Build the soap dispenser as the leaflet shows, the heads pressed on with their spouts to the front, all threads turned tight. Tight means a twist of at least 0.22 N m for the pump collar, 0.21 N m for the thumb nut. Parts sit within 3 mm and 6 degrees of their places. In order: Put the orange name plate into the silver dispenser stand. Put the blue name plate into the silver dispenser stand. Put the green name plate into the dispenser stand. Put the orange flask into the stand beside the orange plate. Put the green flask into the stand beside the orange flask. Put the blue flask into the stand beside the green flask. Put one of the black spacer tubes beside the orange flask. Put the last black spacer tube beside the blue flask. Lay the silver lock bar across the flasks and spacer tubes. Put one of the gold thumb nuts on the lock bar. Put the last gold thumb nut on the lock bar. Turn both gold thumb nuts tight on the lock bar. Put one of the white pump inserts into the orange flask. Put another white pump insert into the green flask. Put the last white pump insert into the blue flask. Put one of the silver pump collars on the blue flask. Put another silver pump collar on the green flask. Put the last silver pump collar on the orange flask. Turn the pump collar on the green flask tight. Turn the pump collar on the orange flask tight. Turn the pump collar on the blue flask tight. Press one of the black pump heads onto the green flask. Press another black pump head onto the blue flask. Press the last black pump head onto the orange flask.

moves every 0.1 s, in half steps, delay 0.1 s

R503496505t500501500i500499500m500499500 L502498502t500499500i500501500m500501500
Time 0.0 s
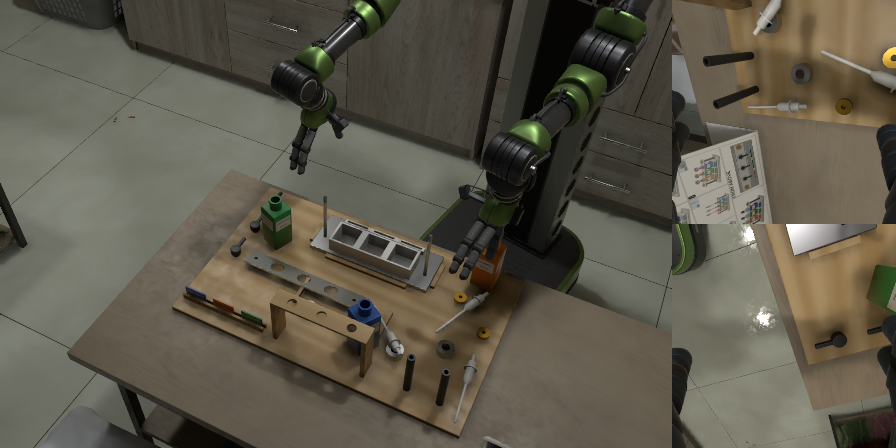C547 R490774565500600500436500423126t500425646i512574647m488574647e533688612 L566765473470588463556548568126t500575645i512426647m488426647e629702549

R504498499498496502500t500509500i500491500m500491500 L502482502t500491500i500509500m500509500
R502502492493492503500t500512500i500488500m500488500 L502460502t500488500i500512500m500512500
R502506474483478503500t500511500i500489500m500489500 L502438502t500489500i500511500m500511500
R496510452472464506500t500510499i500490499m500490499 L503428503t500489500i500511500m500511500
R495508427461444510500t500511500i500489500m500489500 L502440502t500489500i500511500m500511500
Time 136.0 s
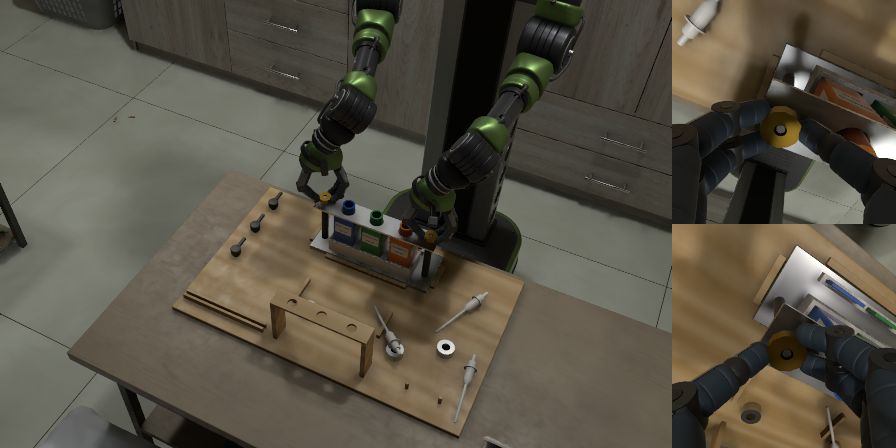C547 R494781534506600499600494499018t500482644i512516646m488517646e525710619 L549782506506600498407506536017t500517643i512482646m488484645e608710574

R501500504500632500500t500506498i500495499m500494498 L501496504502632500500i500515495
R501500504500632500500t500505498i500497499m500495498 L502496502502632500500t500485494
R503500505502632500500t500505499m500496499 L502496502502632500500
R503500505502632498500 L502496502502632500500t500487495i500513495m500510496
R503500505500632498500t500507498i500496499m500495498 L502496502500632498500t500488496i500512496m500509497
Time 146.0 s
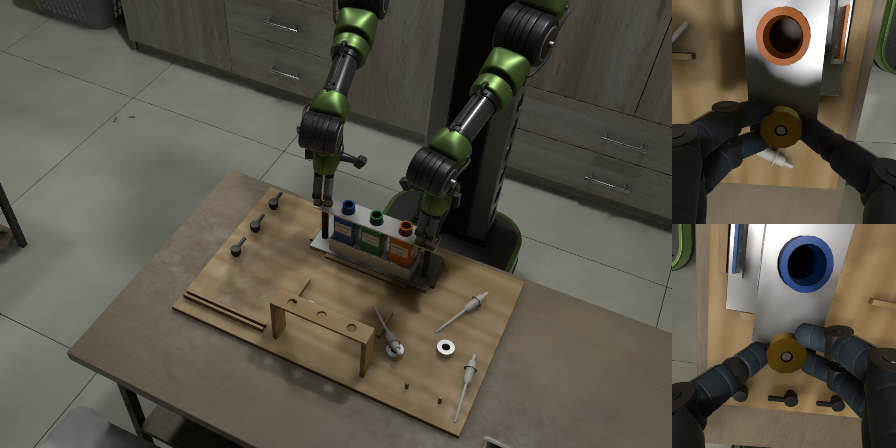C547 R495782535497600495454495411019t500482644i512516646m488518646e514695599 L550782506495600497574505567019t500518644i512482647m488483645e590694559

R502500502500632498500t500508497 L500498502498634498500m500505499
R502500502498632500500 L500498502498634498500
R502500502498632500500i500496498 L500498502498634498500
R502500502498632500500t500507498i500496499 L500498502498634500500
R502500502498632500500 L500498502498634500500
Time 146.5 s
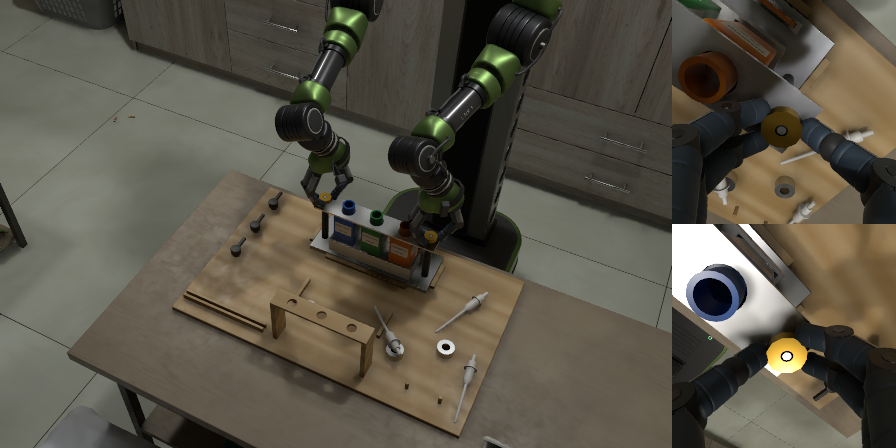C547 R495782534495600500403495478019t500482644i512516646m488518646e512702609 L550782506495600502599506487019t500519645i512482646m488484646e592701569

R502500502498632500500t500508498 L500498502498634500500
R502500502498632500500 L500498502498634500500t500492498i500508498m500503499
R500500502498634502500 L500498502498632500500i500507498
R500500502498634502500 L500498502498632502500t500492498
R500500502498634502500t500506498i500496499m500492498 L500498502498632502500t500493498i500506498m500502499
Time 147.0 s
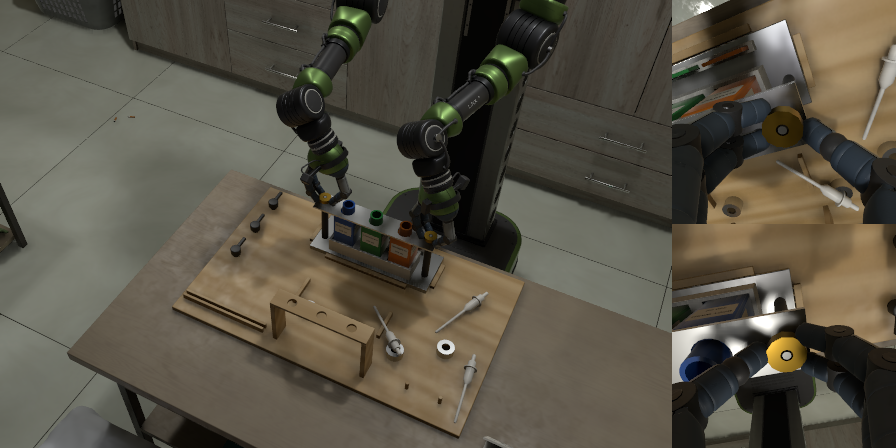C547 R494782534497600505427494568019t500482645i512516646m488518646e517711623 L550782506499600507545506411021t500521646i512483647m488483646e602711580

R500500502498632502500t500505498i500497499m500493498 L496498501497634503500i500505498
R500500502498632502500t500504498 L488498499499634504500t500498500i500496501m500501500
R498500500498624502500t500504499i500497499m500496499 L480498500499628506500t500497500i500495502
R498498500496588501500t500503499m500499499 L473498500498592508500m500502500
R498498500496548501500t500505498i500494498m500498499 L470498506498552508500t500497499
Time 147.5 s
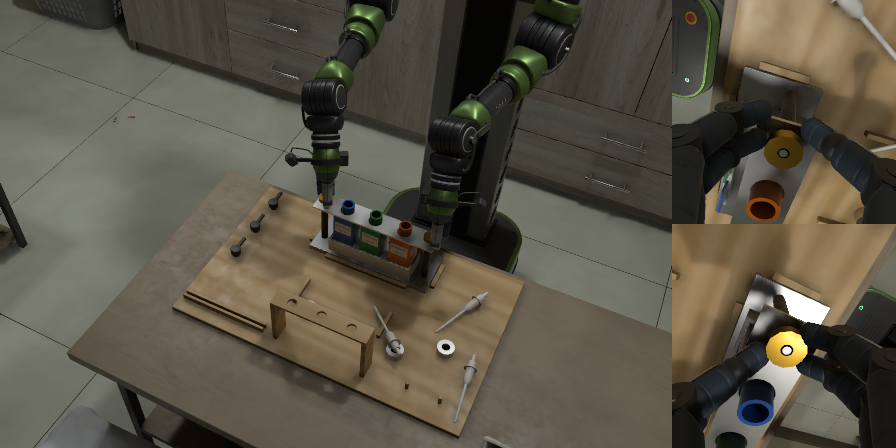C547 R495782534502600506511494599018t500483644i512520647m488514645e522715630 L554782504506600505456507410019t500518645i512483647m488482646e610715585

R494498501497516503500t500503499i500492497m500498499 Li500499500
Ri500491497
Rt500503499i500489496m500498499
Rt500504499i500488497m500498500 Lt500502501
Rt500505499m500497500
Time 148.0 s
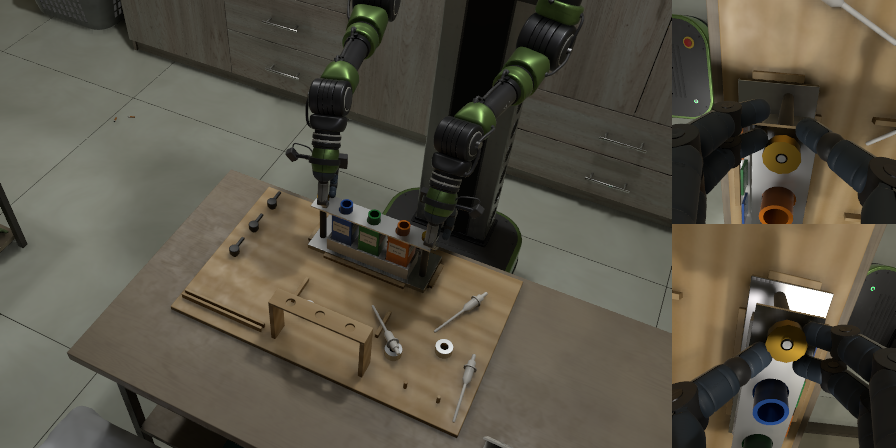C547 R494782534501600506516494599016t500484644i512520647m488512644e523715630 L553783504506600504453507412018t500517645i512482647m488482646e610715585

hold
Rt500504499i500490497m500499500 Lt500503501
Rt500501499i500491497m500501500
Rt500499500i500493498m500503501 Lt500504501
Rt500498501i500494498m500504501
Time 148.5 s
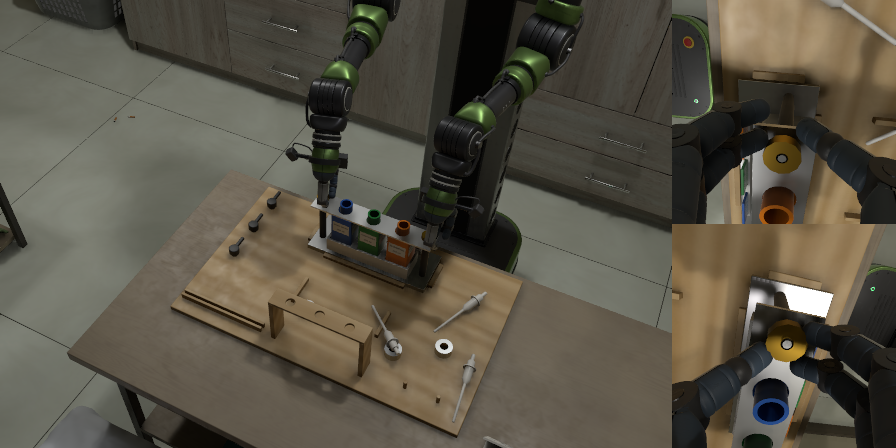C547 R495782534501600506516494599017t500483644i512521647m488512645e523715630 L553782504506600504453507412018t500517645i512482647m488482646e610715585

Lm500500501
Ri500493498 Lt500504501
Rt500502499i500494498 Lt500505501
Ri500494499 L471496512
Lm500499500
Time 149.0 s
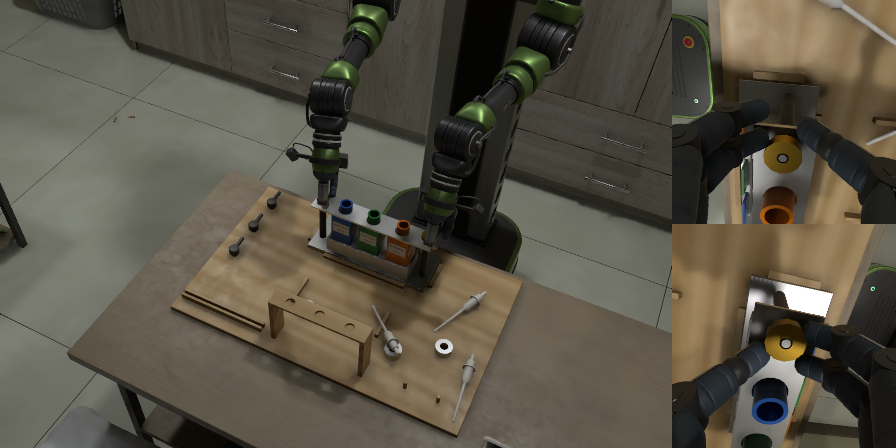C547 R495782534501600506516494599018t500482644i512521647m488514645e523715630 L553782504506600504453507412019t500518645i512482647m488483647e610715585

Rt500503499i500493498m500499500 Lt500505501
Ri500492498
Lt500506501
Ri500493498
Rt500501500
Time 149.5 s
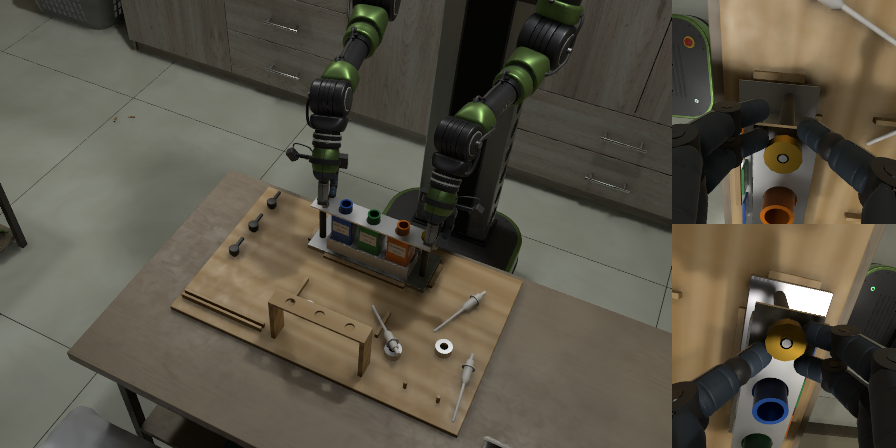C547 R495782534501600506516494599017t500483644i512521647m488514645e523715630 L553783504506600504453507412019t500518645i512482647m488483647e610715585

Ri500494498m500501500 Lt500506502m500498500
hold
Rt500500501 Lt500507502
Rt500499500m500501500
Rt500500499 Lm500500501
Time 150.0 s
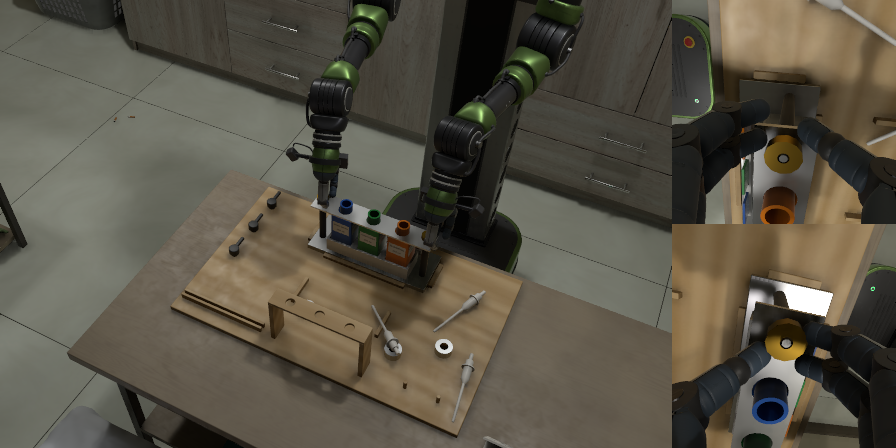C547 R495782534501600506516494599019t500482645i512521647m488515646e523715630 L553782504506600504453507412020t500518645i512482647m488481647e610715585

Rt500500499i500495499 Lm500501500
Rt500501500
Rt500504499i500493498m500498499 Lt500508502
Rt500507498i500490497m500495499
Rt500508497i500489496
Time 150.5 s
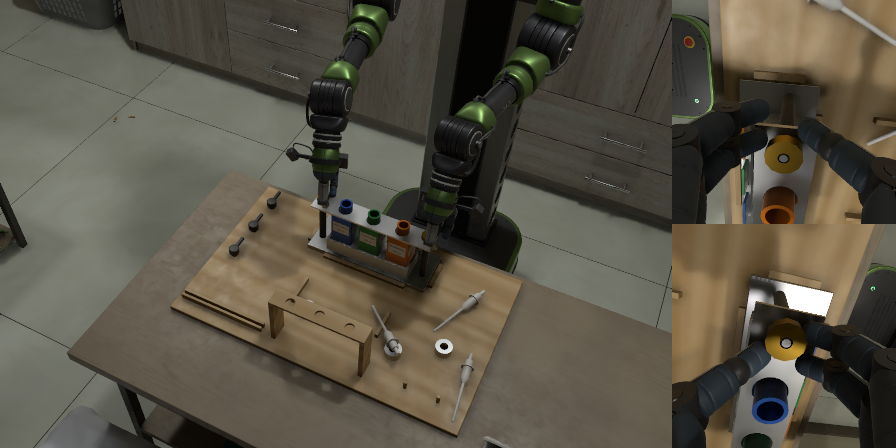C547 R495782534501600506516494599017t500483644i512521647m488513645e523715630 L553782504506600504453507412020t500518645i512482647m488482647e610715585

Rt500506498i500489497
Rt500505499i500490498m500499500
Rt500502499i500492498m500502500
Rt500501500i500493498m500503501 Lm500501500
Rt500499500m500504501 Lt500509502
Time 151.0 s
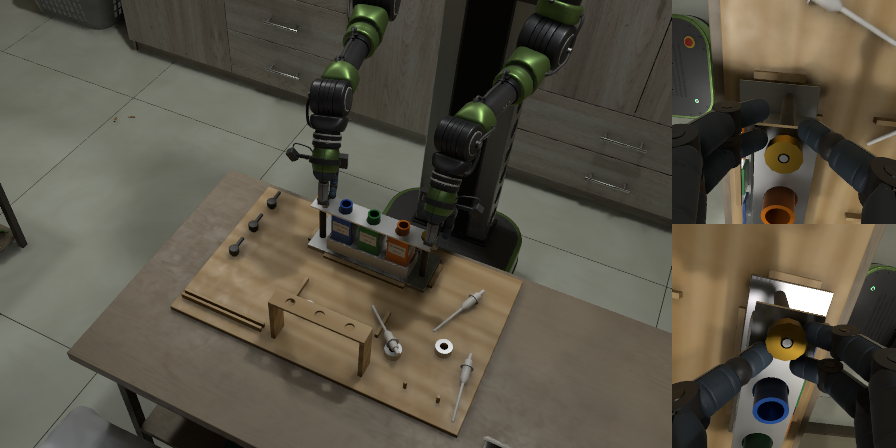C547 R495782534501600506516494599016t500483644i512521647m488512645e523715630 L553782504506600504453507412019t500518645i512482647m488482647e610715585

Ri500494498
Rt500499501i500495499m500503501
hold
Rt500502499i500493498m500499500
Rt500502499i500494499m500499500
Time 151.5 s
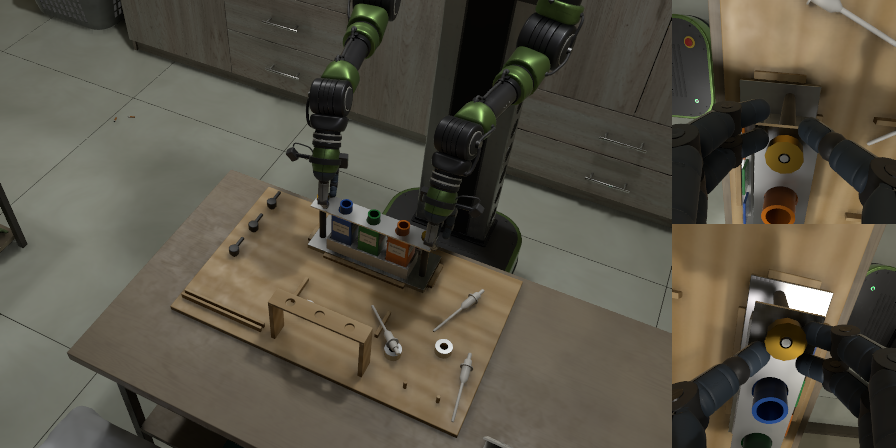C547 R495782534501600506516494599018t500482645i512521647m488515646e523715630 L553782504506600504453507412020t500519645i512482647m488483647e610715585

Rt500501500m500501500 Lm500499500
Rt500499500i500495499m500501500
hold
Rm500501500 Lt500509502
hold
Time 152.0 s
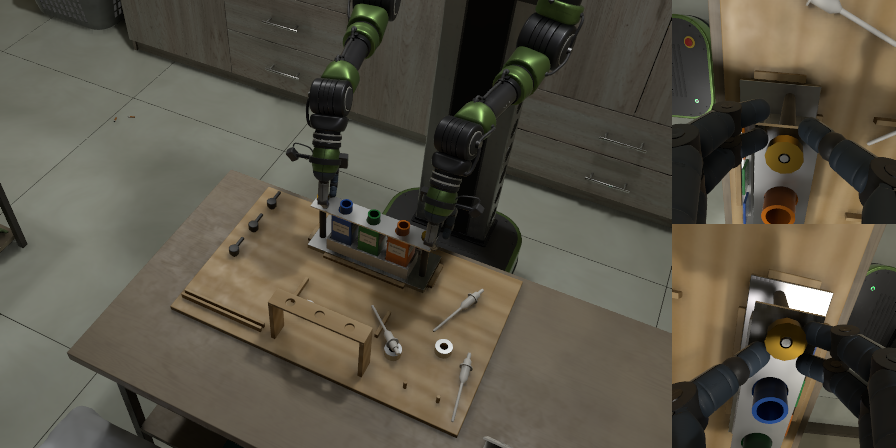C547 R495782534501600506516494599020t500482645i512521647m488515646e523715630 L553782504506600504453507412020t500519645i512482647m488482647e610715585

Rt500502500i500494499m500499500
Rt500504499i500492498m500497499
Rt500505499
Rt500503499 Lt500510502
Rt500501499i500494498m500501500
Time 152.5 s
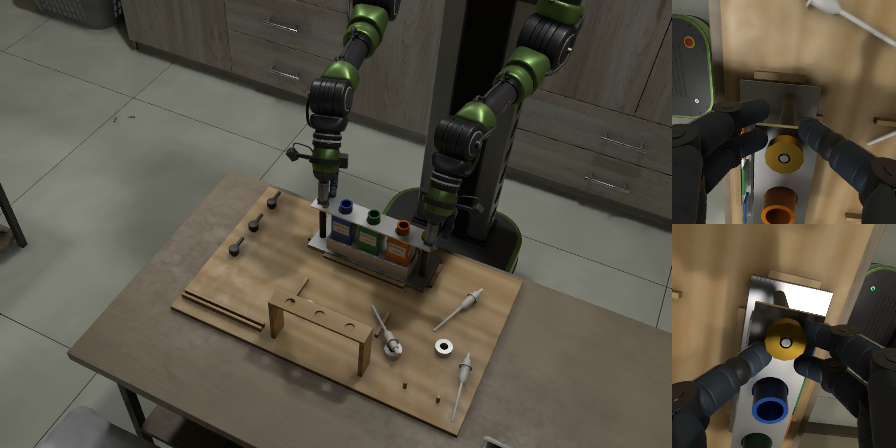C547 R495782534501600506516494599017t500483645i512521647m488513645e523715630 L553782504506600504453507412020t500519645i512482647m488482647e610715585

Rt500499500
Ri500495499m500502501
hold
Rt500503499i500493498m500499500
hold
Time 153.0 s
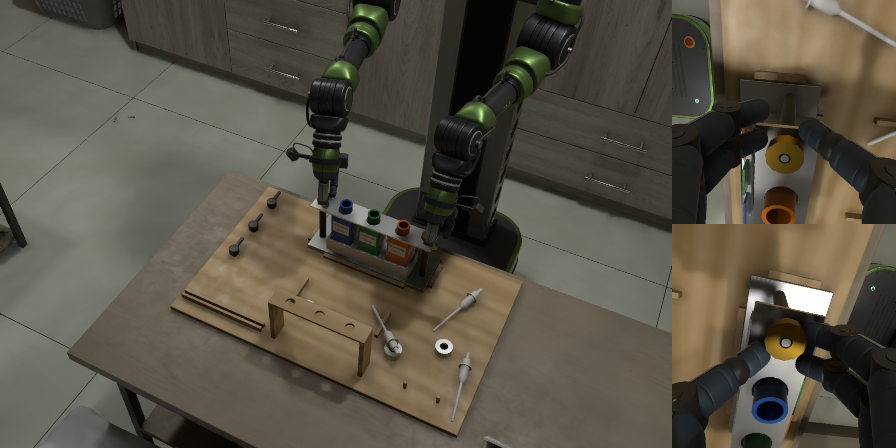C547 R495782534501600506516494599019t500482645i512521647m488515646e523715630 L553782504506600504453507412020t500519645i512482647m488482647e610715585

Rt500502500m500499500
Rt500501500i500494498
Rm500501500
Rt500499500i500495499
Rm500502500
